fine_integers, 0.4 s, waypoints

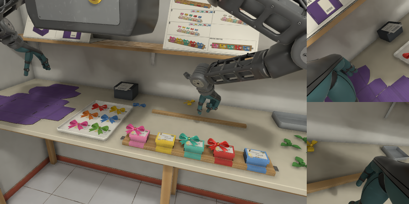R 323 -310 88, 9 15 -98, 79 -61 -2, 22, tips 15 20 124, 15 72 125, 6 43 75, -10 40 66. L 144 475 207, 1 -1 -100, -100 2 -1, 96, tips 15 12 123, 21 -106 124, 4 -106 125, -13 -107 122. Base. Camera -491 -363 476, 85 32 -41, 37 -93 5
32284,-31043,8768,-27262,-13460,-2242,2224,1515,2032,12428,1523,7174,12525,610,4337,7461,-994,3957,6611,14439,47501,20698,-21955,22424,-171,9600,1506,1199,12309,2110,-10567,12423,399,-10620,12530,-1255,-10689,12155,0,0,0

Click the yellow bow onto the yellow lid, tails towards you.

40203,-27454,7843,-28821,-9330,-3757,1125,1537,3074,12252,1551,6187,12346,615,4332,7228,-995,4046,6379,14452,47517,20703,-21957,22431,-184,9600,1502,1197,12309,2112,-10565,12424,399,-10618,12530,-1257,-10688,12155,7,1,1
